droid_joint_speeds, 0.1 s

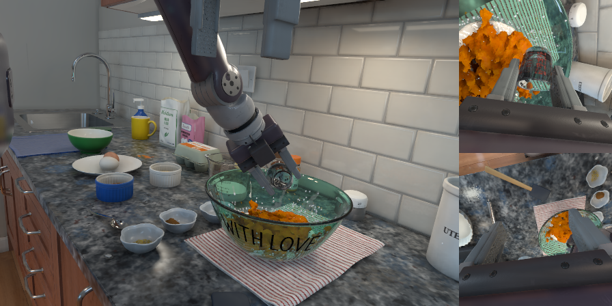R joints -17 11 -5 133 0 40 17, 334 -106 348, 0 0 -100, 0 100 0, 94. L joints -22 33 67 51 24 -14 -128, 577 7 132, 65 -15 -74, 59 -51 62, 48. Torso joints 932. Camera 118 -350 322, 65 72 -25, 75 -65 8

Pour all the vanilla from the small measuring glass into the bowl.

[0.00, 0.01, -0.01, 0.01, 0.00, -0.01, 0.00, 0.00, -0.07, -0.10, 0.46, -0.27, -0.18, -0.48, -0.11, 0.63, 0.002]
